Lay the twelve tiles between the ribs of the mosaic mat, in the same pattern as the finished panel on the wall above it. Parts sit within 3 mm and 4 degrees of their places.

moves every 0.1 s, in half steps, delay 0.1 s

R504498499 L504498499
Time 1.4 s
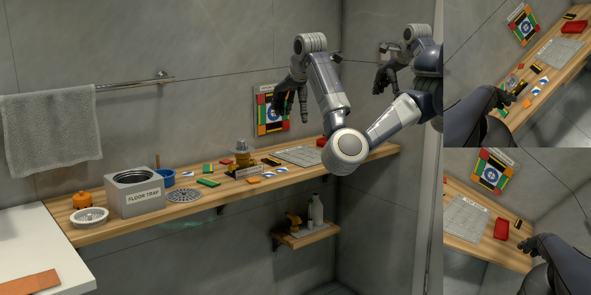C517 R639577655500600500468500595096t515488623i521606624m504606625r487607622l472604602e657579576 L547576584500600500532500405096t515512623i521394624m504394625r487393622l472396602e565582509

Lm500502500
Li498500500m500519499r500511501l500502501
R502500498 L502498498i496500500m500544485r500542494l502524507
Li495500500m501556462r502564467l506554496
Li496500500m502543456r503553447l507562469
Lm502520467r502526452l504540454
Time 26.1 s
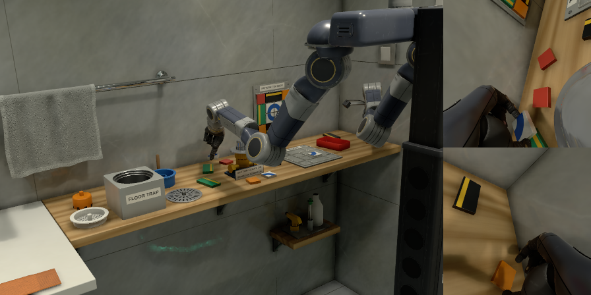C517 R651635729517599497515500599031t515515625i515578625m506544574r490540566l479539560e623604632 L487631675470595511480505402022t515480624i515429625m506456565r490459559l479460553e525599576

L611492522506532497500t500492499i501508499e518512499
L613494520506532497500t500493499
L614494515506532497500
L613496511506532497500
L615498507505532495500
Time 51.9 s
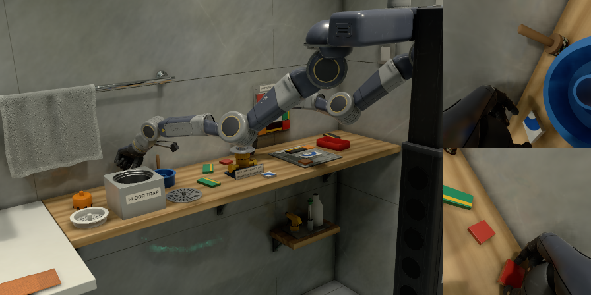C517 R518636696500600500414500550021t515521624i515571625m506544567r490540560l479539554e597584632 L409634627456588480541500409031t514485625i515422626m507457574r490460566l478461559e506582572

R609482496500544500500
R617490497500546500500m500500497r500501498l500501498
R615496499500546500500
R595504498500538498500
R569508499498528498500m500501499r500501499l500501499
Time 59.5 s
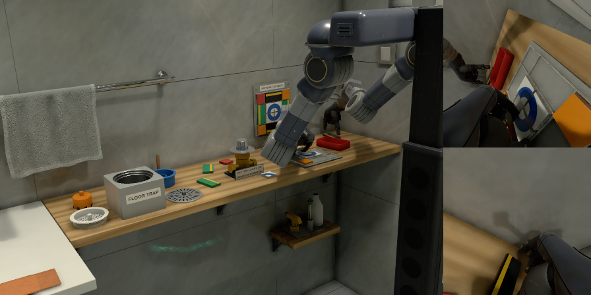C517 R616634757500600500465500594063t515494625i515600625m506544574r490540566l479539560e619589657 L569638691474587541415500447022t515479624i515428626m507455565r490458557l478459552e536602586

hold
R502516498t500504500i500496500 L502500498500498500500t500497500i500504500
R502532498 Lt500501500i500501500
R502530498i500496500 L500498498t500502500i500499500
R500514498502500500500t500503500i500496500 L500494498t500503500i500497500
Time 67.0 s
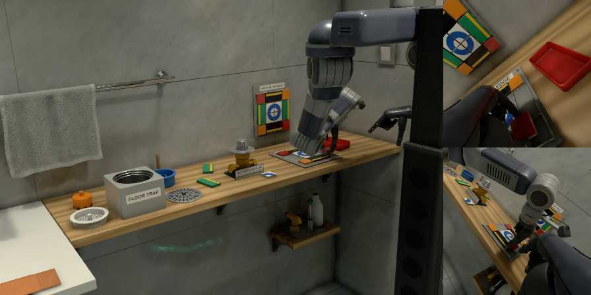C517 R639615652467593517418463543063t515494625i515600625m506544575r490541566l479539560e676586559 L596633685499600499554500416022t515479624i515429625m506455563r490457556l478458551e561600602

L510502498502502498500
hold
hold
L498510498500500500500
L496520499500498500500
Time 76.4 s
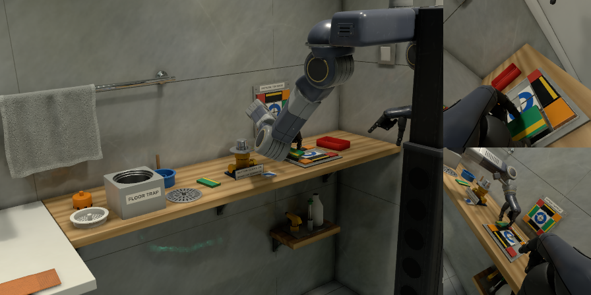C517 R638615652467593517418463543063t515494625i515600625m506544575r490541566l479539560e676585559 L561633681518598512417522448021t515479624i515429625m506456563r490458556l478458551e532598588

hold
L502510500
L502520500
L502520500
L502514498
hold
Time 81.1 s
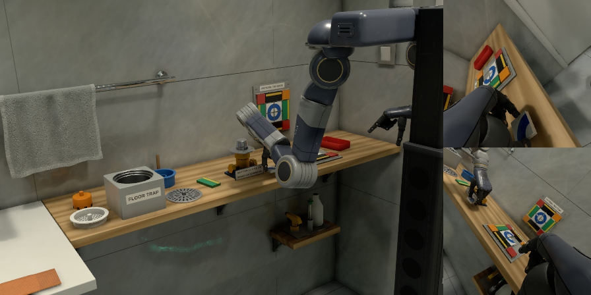C517 R638615652467593517418463543063t515494625i515600625m506544575r490541566l479539560e676585559 L539634645488598513417497444021t515479624i515429625m506457566r490459559l479460553e541610561

L582478578495502507500m500499498r500499498l500499498
L579486582495500509500
L575490587497500509500
L572492589497502507500m500499498r499499499l500499499
L566496592497502507500
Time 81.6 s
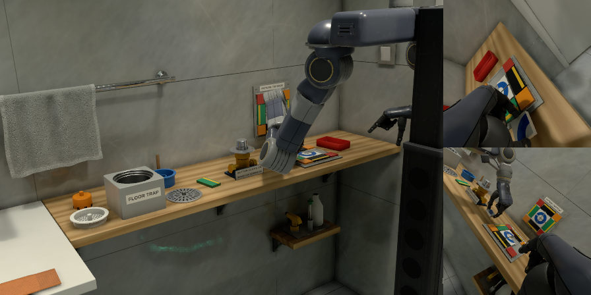C517 R638615652467593517418463543063t515494625i515600625m506544575r490541566l479539560e676585559 L558630664481598508417488446022t515479624i515429625m506456564r490458556l478459551e533603579

L561502597497502507500e505444605
L557508598497502507500
L552512595497502507500
L541516576499500506500
L529514554499500504500
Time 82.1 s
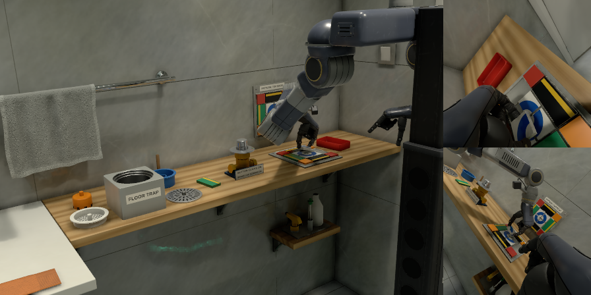C517 R638615652467593517418463543063t515494625i515600625m506544575r490541566l479539560e676585559 L576631692474596503417479448022t515479624i515429625m506455562r490458556l478458551e540586610

L513508526
L501502506
hold
L497500496502500500500
L500502498
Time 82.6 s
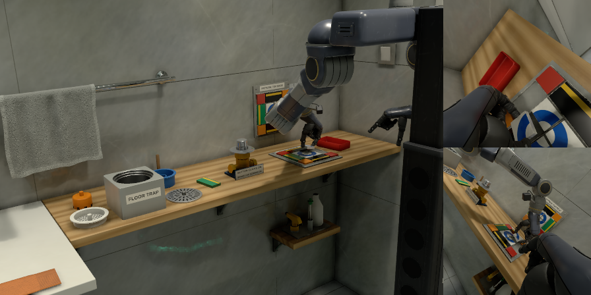C517 R639615652467593517418463543063t515494625i515600625m506544575r490541566l479539560e676585559 L579633698473596503417478448022t515479624i515429625m506455562r490458556l478458551e543584614

L500512500
L500520500
L500520498
L500514498
L500506498500500500500
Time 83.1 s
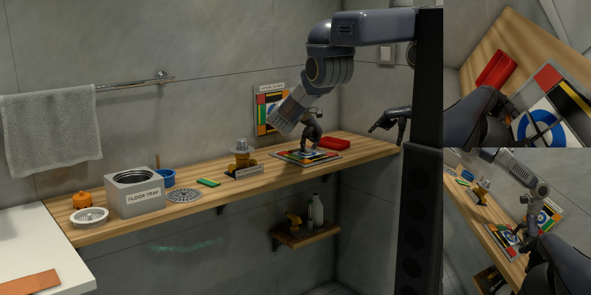C517 R639615652467593517418463543063t515494625i515600625m506544575r490541566l479539560e676585559 L579637698473596503417478448022t515479624i515429625m506455562r490458556l478458551e543585613

hold
hold
Lt500489498i501511498
L500502498t500496499i500504499
Lt500501500i500499500
L500498498t500502500i500497500
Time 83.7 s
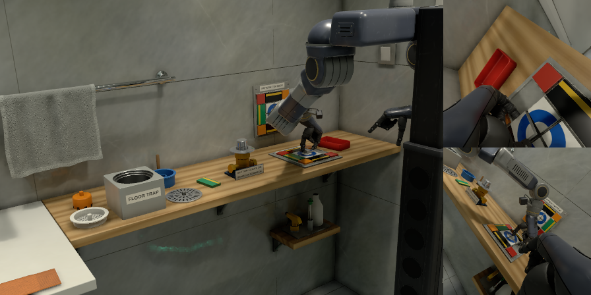C517 R639615652467593517418462543063t515494625i515600625m506544575r490541566l479539560e676585559 L579637698473596503417479448023t515481624i515430625m506455562r490458556l478458551e544585613

L500486498t500502500i500496500
L497472494t500503500i500495500
L480468477500500498500i500494500m500501505r500500503l500501504
L460474454499498496500m500502507r500501504l500501503
L439478429499496494500m500502508r500502507l501502506e447534438
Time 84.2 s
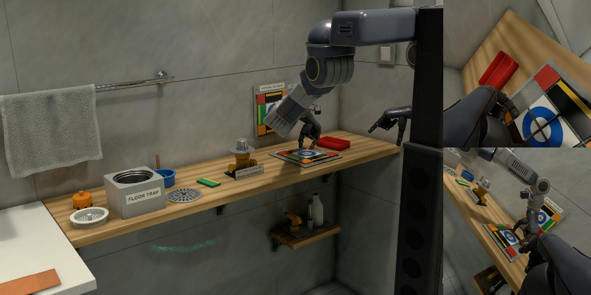C517 R639615652467593517418462543063t515494625i515600625m506544575r490541566l479539560e676585559 L576632695474596503417479448030t515484624i515423625m506456565r490458557l478459552e541585612

L422476412499496492500m500500507r500501504l500501503
L415476403499496492500r500500504
L417476402499496492500m500500503r500500502l500500502
L419476402499496494500m500500502r500500502
L420474400499496494500r500500502
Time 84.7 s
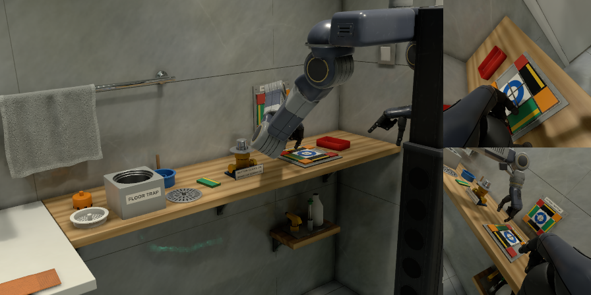C517 R638615652467593517418463543063t515494625i515600625m506544575r490541566l479539560e676585559 L555626671481598503418485445031t515485624i515422625m506457573r490459564l478460557e529596590

L424474397499496494500r500500502l501500502
L426474397499496494500e497520423
L424474397499498492500r500501501
L422476397499498492500
L417480402499496494500
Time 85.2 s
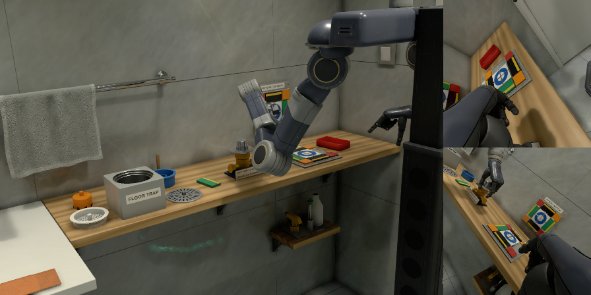C517 R638615652467593517418463543063t515494625i515600625m506544575r490541566l479539560e676586559 L534619644487599503419491442031t515485624i515422625m506456574r490460566l479461559e529603568

L412486409499496494500e493498446
L405498427499496494500e466480443
L397512444499494492500e455470451
L393528467499494492500e457470475
L391544490497494492500
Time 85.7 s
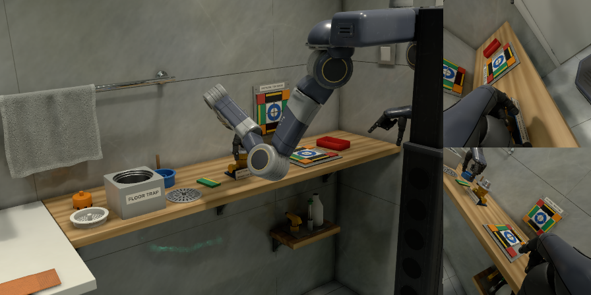C517 R638615652467593517418462543063t515494625i515600625m506544575r490541566l479539560e676586559 L508619625493600503422496438031t515485624i515422625m506456574r490460566l479461559e525601553

L390556506497492492500
L395558516497492494500
L416550518499494496500
L442536516500496498500
L471518509
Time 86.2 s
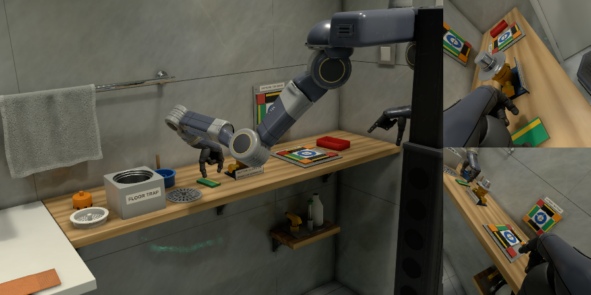C517 R638615652467593517418463543063t515494625i515600625m506544575r490541566l479539560e676586559 L482633627500600500426500433031t515485624i515422625m506456574r490460566l479461559e513592558

hold
hold
hold
L502498500500500500500
hold
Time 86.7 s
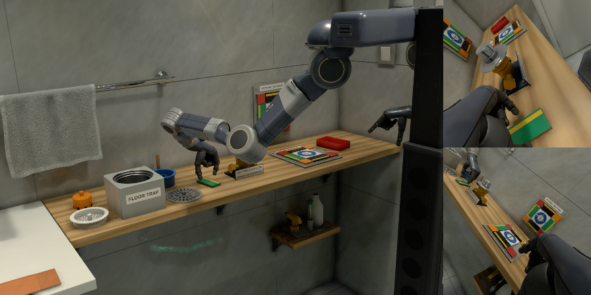C517 R638615652467593517418463543063t515494625i515600625m506544575r490541566l479539560e676586559 L479635628500600500426500433031t515485624i515422625m506456574r490460566l479461559e511590560

L502508500t500495500i500505500
L504526499
L504532499t500495500i500505500
L502522500t500496500i500505500
L502510500t500496500i500502500
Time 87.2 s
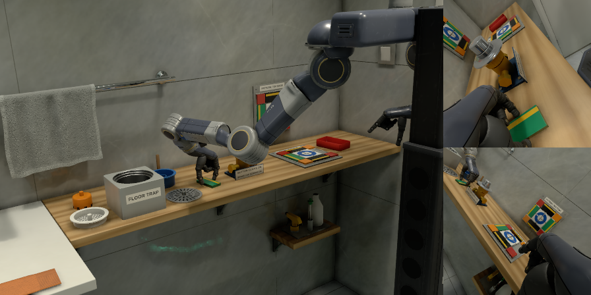C517 R638615652467593517418463543063t515494625i515600625m506544575r490541566l479539560e676586559 L479640628500600500426500433024t515480624i515426625m506456574r490460566l479461559e512591561

Lt500499500i500499500
Lt500495499i501505499m500500499r500500499
Lt500490498i501511498m500500497r500500497l500500498
Lt501486497i502515497l501500497
Lm500500497r500500497
L502494500t501485497i502514497m500500497r500500497l501499498
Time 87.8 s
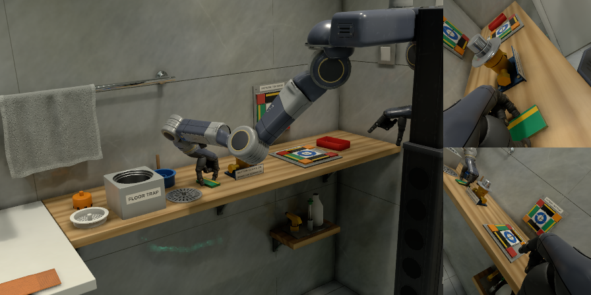C517 R638615652467593517418463543063t515494625i515600625m506544575r490541566l479539560e676586559 L479640628500600500426500433021t515479624i515429625m507456571r490460563l479460557e512591561

L502480500m500500497r500500497l501500498
L510462500t501486497m500500497r500500497l500500498
L527446502
L543428505498500502500m500500497r500499497l500500498e502502486
L556410507496500503500e500498488
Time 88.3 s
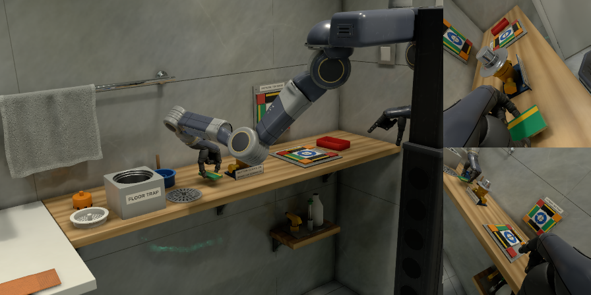C517 R638615652467593517418463543063t515494625i515600625m506544575r490541566l479539560e676586559 L484629629499600500426499433021t515478624i516428625m507456567r490460560l479460554e512591559

L565400511496500503500e497496496
L569400515m500500497r500499498l500499498e492492503
L574412520496502503500e482482503
L580428527e479478510
L587448538496502503500m500499499r500499499l500499499e478474514
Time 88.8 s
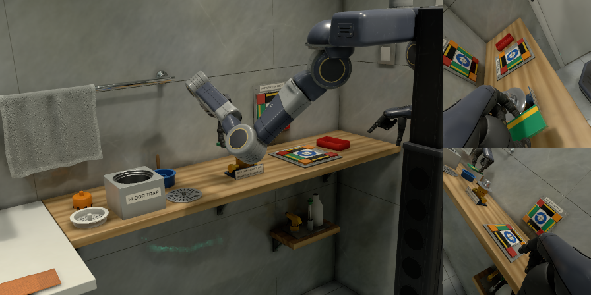C517 R638615652467593517418463543063t515494625i515600625m506544575r490541566l479539560e676585559 L501607633496600497425495434021t515478624i516428625m507456564r490459557l478459552e510589559

L595470549496504503500e487480529
L601492558496506503500e497494545
L600508564498504502500t502486497i501514497r499499499e507502556
L598522567498504502500e514504559
L596530567499506504500e518502562
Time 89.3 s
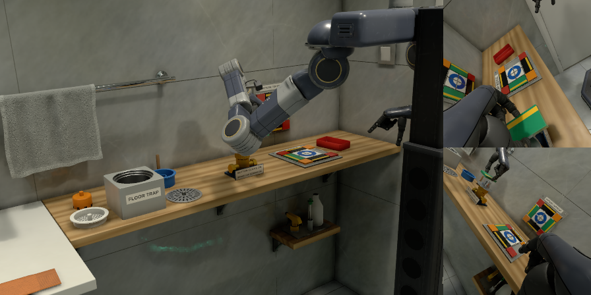C517 R638615652467593517418463543063t515494625i515600625m506544575r490541566l479539560e676586559 L526603648493600494423491437021t515478624i515428625m507455563r490458556l478458551e508586568

L592536566499506504500e521502563
L590540566499504504500e530506568
L589542568499504504500e536504571
L589542570498504502500
L587540571499504504500
